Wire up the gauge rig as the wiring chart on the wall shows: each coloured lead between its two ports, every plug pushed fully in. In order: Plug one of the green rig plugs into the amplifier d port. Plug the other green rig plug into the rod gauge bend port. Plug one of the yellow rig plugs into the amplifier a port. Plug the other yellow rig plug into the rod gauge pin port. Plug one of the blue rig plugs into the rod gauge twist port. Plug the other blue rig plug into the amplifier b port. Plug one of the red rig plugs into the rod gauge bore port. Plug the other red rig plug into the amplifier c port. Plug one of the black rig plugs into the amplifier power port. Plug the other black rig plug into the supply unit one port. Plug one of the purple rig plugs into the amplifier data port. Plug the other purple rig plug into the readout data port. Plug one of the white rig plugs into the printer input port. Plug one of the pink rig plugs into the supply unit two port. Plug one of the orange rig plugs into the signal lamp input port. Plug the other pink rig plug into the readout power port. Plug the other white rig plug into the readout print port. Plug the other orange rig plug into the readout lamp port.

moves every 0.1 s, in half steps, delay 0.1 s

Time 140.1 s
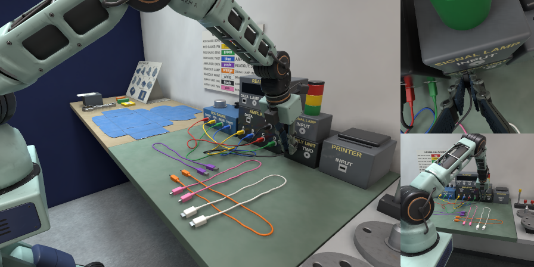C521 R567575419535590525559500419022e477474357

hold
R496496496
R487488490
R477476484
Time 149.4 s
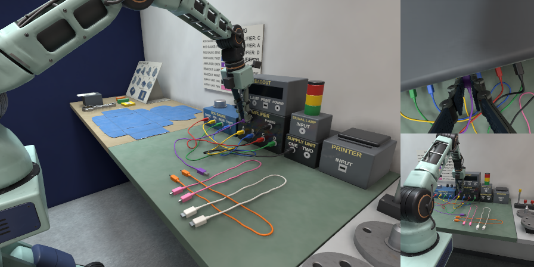C521 R540561459524595517557500418015e464471387

hold
R503500500503500497500
R500500500
hold
hold
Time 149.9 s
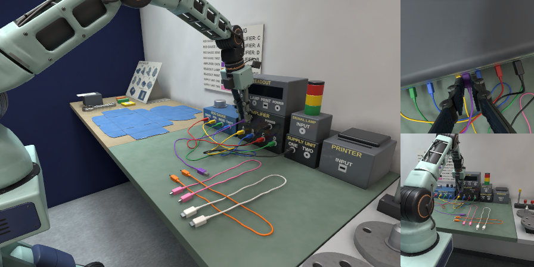C521 R540561459526595519557501418015e463469386

R500500500500500500514
R500500500500500500513
hold
hold
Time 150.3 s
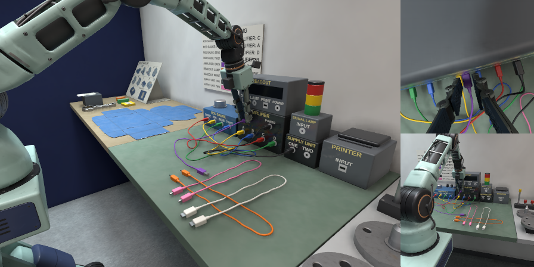C521 R540561459526595519557501418028e463469386

R499498499
R491490492
R480478483
R468470478
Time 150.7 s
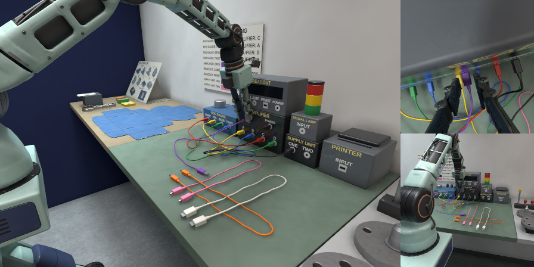C521 R538559458526595519557500418028e462466385

R463466473500506500500
R457476458501520499500
R452488449500536497500
R451502442500548497500
